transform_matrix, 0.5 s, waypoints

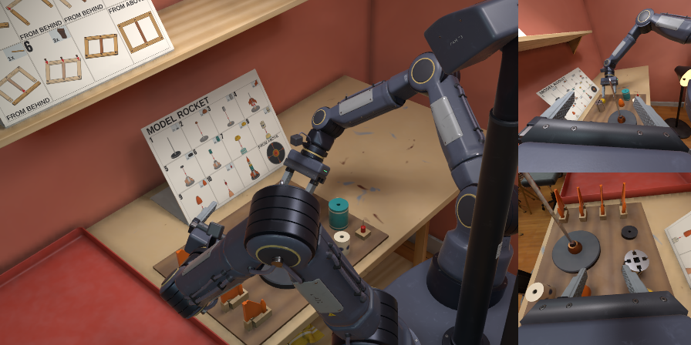R 554 -107 105, -3 72 -70, 100 3 0, 65. L 388 196 329, 42 -90 -14, -87 -34 -36, 110. Base. Camera -367 759 1167, 61 -51 -61, -69 -72 -8
right matrix: -0.022 0.999 -0.025 0.554 0.695 0.033 0.718 -0.107 0.719 -0.002 -0.695 0.105; gripper: 0.065
left matrix: -0.276 -0.866 0.417 0.388 -0.276 -0.344 -0.898 0.196 0.921 -0.363 -0.144 0.329; gripper: 0.110
base: 0.000 0.000 0.000

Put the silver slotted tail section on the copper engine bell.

right matrix: -0.001 1.000 -0.002 0.622 0.699 0.002 0.715 -0.099 0.715 -0.001 -0.699 0.081; gripper: 0.070
left matrix: -0.277 -0.866 0.416 0.388 -0.276 -0.344 -0.898 0.196 0.920 -0.364 -0.144 0.329
